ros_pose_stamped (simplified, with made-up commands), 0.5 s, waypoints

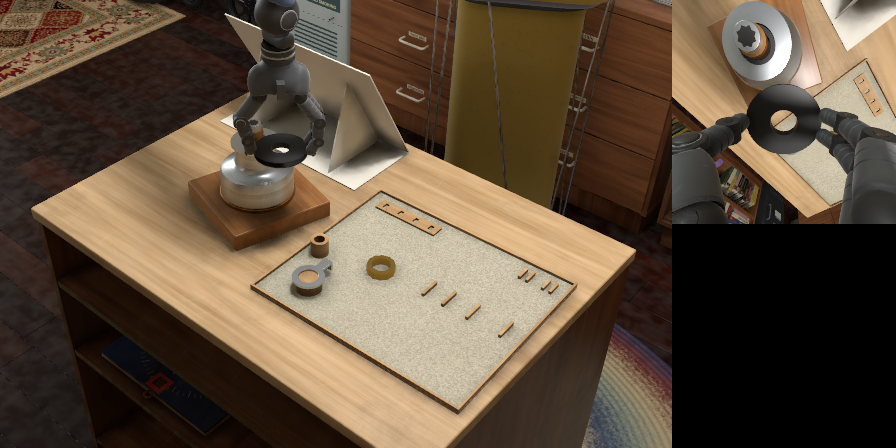R 708 -412 220, 1 -1 -100, -33 94 -1, 90, tips 0 -58 177, 15 55 178, -15 56 178. Base. Camera 2101 -9 1175, -77 -16 -62, -21 98 0
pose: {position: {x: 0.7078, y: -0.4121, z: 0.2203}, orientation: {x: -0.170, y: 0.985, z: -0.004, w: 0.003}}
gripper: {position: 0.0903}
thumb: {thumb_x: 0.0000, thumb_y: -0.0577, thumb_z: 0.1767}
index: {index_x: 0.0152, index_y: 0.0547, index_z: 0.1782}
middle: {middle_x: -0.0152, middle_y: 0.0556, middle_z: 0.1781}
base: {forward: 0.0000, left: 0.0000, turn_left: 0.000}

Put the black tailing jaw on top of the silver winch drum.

pose: {position: {x: 0.6375, y: -0.4824, z: 0.2419}, orientation: {x: -0.169, y: 0.986, z: -0.004, w: -0.003}}
gripper: {position: 0.0756}
thumb: {thumb_x: 0.0000, thumb_y: -0.0379, thumb_z: 0.1748}
index: {index_x: 0.0152, index_y: 0.0375, index_z: 0.1770}
middle: {middle_x: -0.0152, middle_y: 0.0372, middle_z: 0.1769}
